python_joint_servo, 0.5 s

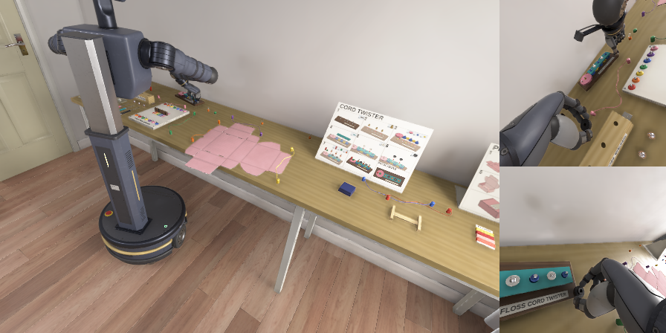R joints 63 25 -88 90 37 -106 136, 542 -170 37, 5 0 -100, 34 -94 2, 10, tips 15 30 124, 15 65 125, 6 43 68, -10 41 61, -22 40 55. L joints 69 57 -82 110 70 -48 10, 520 170 133, 1 0 -100, -70 71 -1, 19, tips 15 -30 125, 24 -63 125, 6 -64 126, -9 -41 62, -21 -39 57. Torso joints 730. Base. Camera -1022 -819 723, 80 12 -59, 20 -98 8
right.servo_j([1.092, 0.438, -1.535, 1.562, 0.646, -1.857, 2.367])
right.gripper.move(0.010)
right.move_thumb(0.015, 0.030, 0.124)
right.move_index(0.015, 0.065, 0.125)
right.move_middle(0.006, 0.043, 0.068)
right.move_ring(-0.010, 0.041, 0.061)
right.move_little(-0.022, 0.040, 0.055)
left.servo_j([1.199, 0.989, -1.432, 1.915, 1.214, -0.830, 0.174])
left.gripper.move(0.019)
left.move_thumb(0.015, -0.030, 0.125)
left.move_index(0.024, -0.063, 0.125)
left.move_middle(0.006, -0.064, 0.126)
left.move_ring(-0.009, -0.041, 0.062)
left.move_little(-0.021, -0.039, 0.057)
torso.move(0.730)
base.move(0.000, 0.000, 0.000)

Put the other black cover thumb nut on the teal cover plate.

right.servo_j([1.079, 0.433, -1.540, 1.545, 0.634, -1.841, 2.368])
right.gripper.move(0.000)
right.move_thumb(0.015, 0.032, 0.124)
right.move_index(0.015, 0.063, 0.125)
right.move_middle(0.006, 0.043, 0.069)
right.move_little(-0.021, 0.040, 0.055)
left.servo_j([1.199, 0.988, -1.432, 1.914, 1.214, -0.830, 0.173])
left.gripper.move(0.004)
left.move_thumb(0.015, -0.033, 0.124)
left.move_index(0.023, -0.062, 0.124)
left.move_middle(0.006, -0.062, 0.125)
left.move_ring(-0.010, -0.041, 0.062)
left.move_little(-0.021, -0.039, 0.056)
